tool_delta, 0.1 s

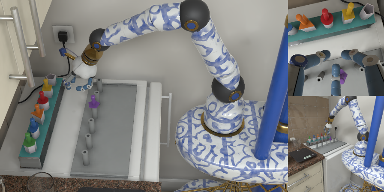R -259 1064 1220, -46 88 13, 66 24 71, 25, tips 0 -21 147, 18 10 147, -18 10 146. Base. Camera 2091, 0 68 74, 100 0 0

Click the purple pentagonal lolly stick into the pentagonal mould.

R465533486496504508499t500501500i500500500m500500500 B500500500
